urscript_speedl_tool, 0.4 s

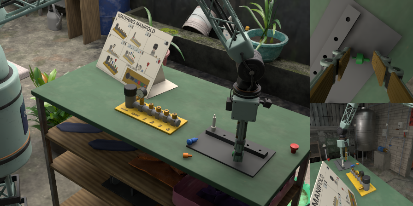R 304 934 1220, 0 100 0, -22 0 -98, 54. Base. Camera 976, 0 52 86, 100 -1 0

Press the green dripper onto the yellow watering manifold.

speedl(in_tool([-0.001, -0.003, -0.049, -0.05, -0.05, -0.09]), a=5)
rq_move(177)
set_base([0.000, 0.000, 0.000])
